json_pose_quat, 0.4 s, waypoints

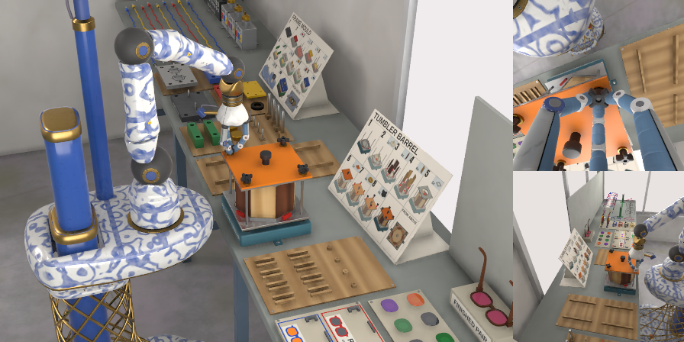R 324 114 220, 0 0 -100, 77 63 0, 9, tips 0 -16 146, 14 9 146, -4 3 145. Base. Camera -224 -1748 1349, 27 80 -53, 95 -32 0
{"arm": {"position": [0.324, 0.114, 0.220], "rotation": [0.000, -0.429, -0.903, 0.001], "gripper": 0.009, "thumb": [0.000, -0.016, 0.146], "index": [0.014, 0.009, 0.146], "middle": [-0.004, 0.003, 0.145]}, "base": [0.000, 0.000, 0.000]}

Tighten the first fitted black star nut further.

{"arm": {"position": [0.319, 0.110, 0.221], "rotation": [0.001, -0.709, -0.706, 0.001], "gripper": 0.000, "thumb": [0.000, -0.002, 0.139], "index": [-0.004, -0.003, 0.135], "middle": [0.012, -0.006, 0.133]}}
